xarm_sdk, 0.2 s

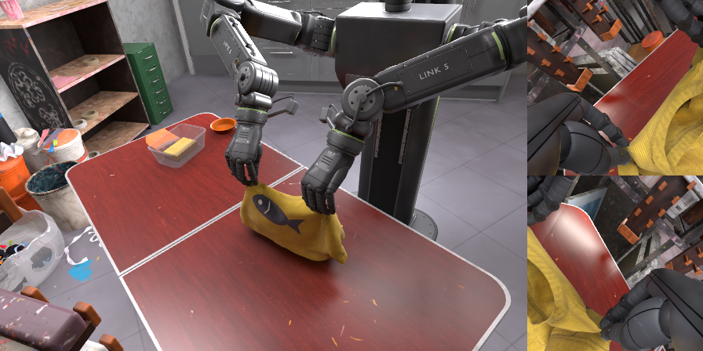R 578 -92 188, 0 0 -100, 97 25 0, 0, tips 12 36 104, 18 42 105, 3 42 105, -11 38 102, -23 40 92. L 578 63 187, 0 0 -100, -97 25 0, 0, tips 13 -36 105, 18 -47 105, 3 -39 106, -11 -38 102, -23 -40 92. Base. Camera 987 290 619, -60 -52 -60, -59 80 -10
right.set_servo_cartesian([577.9, -91.8, 188.4, 179.8, 0.2, 104.2])
right.set_gripper_position(0)
right.move_thumb(12.1, 36.3, 104.4)
right.move_index(17.9, 41.9, 105.4)
right.move_middle(3.0, 42.3, 105.4)
right.move_ring(-10.6, 38.0, 102.0)
right.move_little(-22.7, 39.6, 92.0)
left.set_servo_cartesian([577.9, 63.2, 187.3, 179.9, 0.0, -104.2])
left.set_gripper_position(0)
left.move_thumb(12.9, -35.9, 104.6)
left.move_index(18.4, -46.7, 105.4)
left.move_middle(2.6, -39.0, 106.0)
left.move_ring(-10.9, -38.2, 102.5)
left.move_little(-22.8, -39.9, 91.9)
base.move(0.0, 0.0, 0.0)

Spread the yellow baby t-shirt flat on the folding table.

right.set_servo_cartesian([578.2, -91.7, 188.2, 179.7, 0.2, 104.2])
right.move_thumb(18.7, 73.3, 80.2)
right.move_index(15.3, 19.9, 93.1)
right.move_middle(4.1, 30.7, 99.2)
right.move_ring(-10.5, 37.6, 102.0)
right.move_little(-22.6, 39.6, 92.0)
left.set_servo_cartesian([578.2, 63.2, 187.1, 179.9, 0.0, -104.2])
left.move_thumb(18.2, -73.2, 79.8)
left.move_index(15.9, -24.9, 94.4)
left.move_middle(5.2, -26.8, 98.1)
left.move_little(-23.2, -40.6, 91.8)
